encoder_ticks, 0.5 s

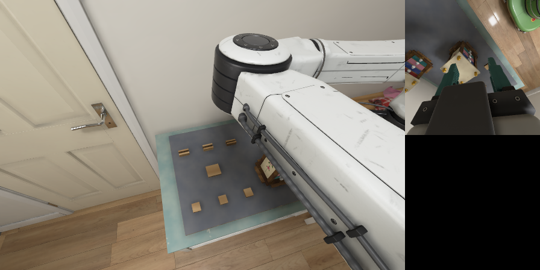R joints -15 87 93 115 -86 -88 20, 615 -259 309, 0 0 -100, -87 49 0, 60. Torso joints 596. Base. Camera 514 176 678, 58 -15 -80, -26 -97 0
1876,3041,3110,3355,1069,1046,2273,60,596,0,0,2048

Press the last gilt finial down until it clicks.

done
